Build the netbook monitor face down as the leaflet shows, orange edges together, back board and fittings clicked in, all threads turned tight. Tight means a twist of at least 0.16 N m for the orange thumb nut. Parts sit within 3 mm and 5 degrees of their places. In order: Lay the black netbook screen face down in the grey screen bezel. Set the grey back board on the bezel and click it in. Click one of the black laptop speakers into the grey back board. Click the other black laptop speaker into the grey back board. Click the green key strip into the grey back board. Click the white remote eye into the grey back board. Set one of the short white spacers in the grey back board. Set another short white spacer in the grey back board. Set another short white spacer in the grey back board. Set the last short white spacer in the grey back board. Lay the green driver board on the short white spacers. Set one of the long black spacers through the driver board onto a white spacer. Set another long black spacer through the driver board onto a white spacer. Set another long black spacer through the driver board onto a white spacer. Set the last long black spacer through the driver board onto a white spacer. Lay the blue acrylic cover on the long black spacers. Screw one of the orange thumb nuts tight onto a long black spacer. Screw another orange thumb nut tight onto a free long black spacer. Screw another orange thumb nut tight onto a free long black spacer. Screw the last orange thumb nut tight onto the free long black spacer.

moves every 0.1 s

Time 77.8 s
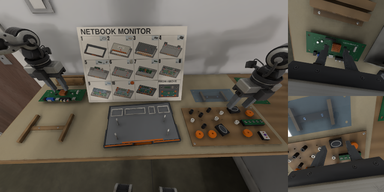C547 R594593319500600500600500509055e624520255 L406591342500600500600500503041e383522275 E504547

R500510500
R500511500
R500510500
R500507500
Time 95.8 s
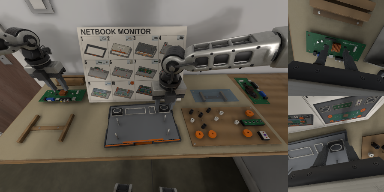C547 R521597320500600501600500509046e585520295 L406591342500600500600500503041e383522275 E504547

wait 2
R500497500
R501493500499501500500
R507489499500504500500
R515488497500509500500
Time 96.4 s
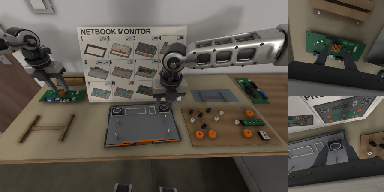C547 R522594320500600500600500506046e586519294 L406591342500600500600500503041e383522275 E504547

R527490494500515500500
R538494493500521500497
R546497492500526500500e538496474
R550499491499528500497e538496470
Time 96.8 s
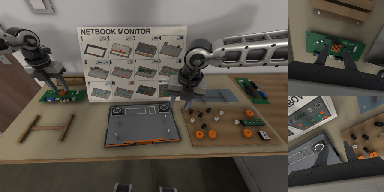C547 R537591317500600500597500477043e600517286 L406591342500600500600500503041e382522275 E504547

R551499490500528500500
R551499490500528499500
R551499490499528499500
R550499491499529500495
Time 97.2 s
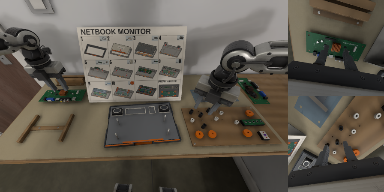C547 R559590313500600500579500438040e615518270 L406591342500600500600500503041e382522275 E504547

R551500491500529500500
R551500491500528499497
R551499490500528499500e517507462
R550499491500528500500
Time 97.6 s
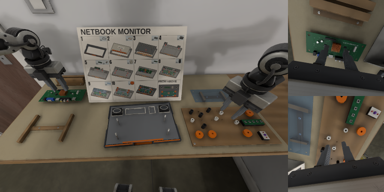C547 R581590308500600500545500411032e625521252 L406591342500600500600500503041e382522275 E504547

R549500491500527500500
R546501492500525500500
R536504493500520499500
R525507495499515499500
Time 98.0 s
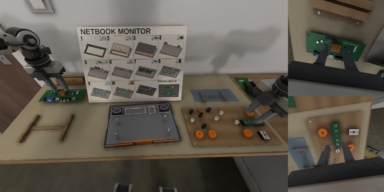C547 R600590305500600501510501401032e629526239 L406591342500600500600500503041e382522275 E504547

R514507498499508500500
R506506499500503500500
hold
hold
